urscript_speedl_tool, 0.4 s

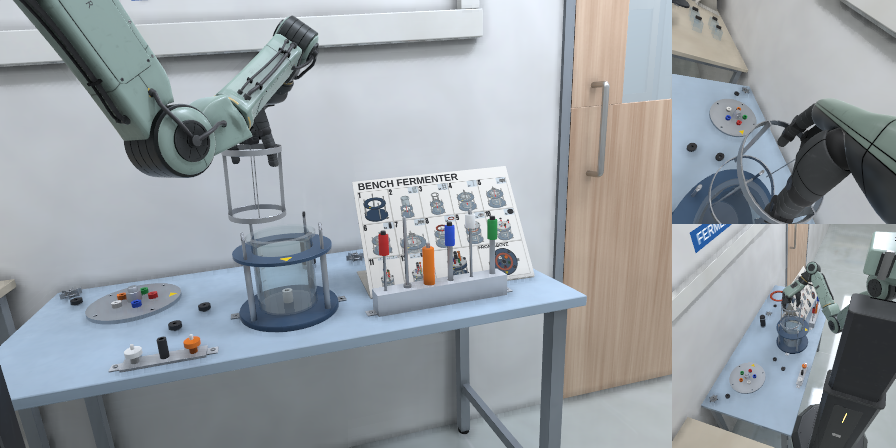R -193 75 960, -9 99 8, -79 -12 61, 56, tips 10 -1 149, 29 96 153, 8 53 90, -13 49 80. Base. Camera 439, -2 24 97, 100 8 0

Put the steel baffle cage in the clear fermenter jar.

speedl(in_tool([-0.060, -0.108, 0.042, -0.02, 0.02, 0.02]), a=5)
rq_move(66)
set_thumb([0.000, 0.000, 0.000])
set_index([0.000, 0.000, 0.000])
set_middle([0.000, 0.000, 0.000])
set_ring([0.000, 0.000, 0.000])
set_base([0.000, 0.000, 0.000])
